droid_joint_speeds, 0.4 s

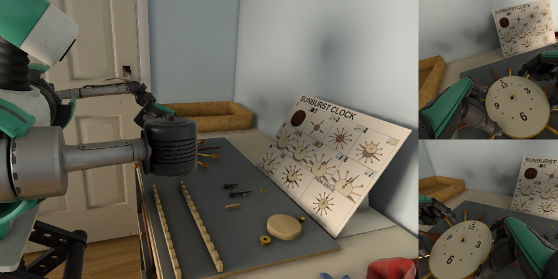R joints 102 -3 -96 93 41 -65 120, 472 268 77, 4 54 -84, 100 0 4, 65, tips 13 -12 123, 15 94 125, 6 43 75, -10 40 66, -21 39 60. L joints 136 108 -120 113 102 -53 9, 466 394 80, 3 -45 -89, -100 0 -3, 60, tips 13 5 125, 12 -97 125, 7 -44 70, -10 -41 63, -21 -40 57. Torso joints 163. Base. Camera 276 -666 457, 30 89 -34, 95 -31 3

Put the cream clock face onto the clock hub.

[-0.14, 0.02, 0.10, 0.02, -0.10, -0.07, -0.09, 0.28, 0.000, -0.011, -0.004, 0.000, 0.000, 0.000, 0.000, 0.000, 0.000, 0.000, 0.000, 0.000, 0.000, 0.000, 0.000, -0.01, 0.02, 0.01, 0.02, -0.03, 0.01, 0.03, 0.37, 0.000, 0.000, 0.000, 0.000, 0.000, 0.000, 0.000, 0.000, 0.000, 0.000, 0.000, 0.000, 0.000, 0.000, 0.000, 0.001, 0.000, 0.000, 0.000]
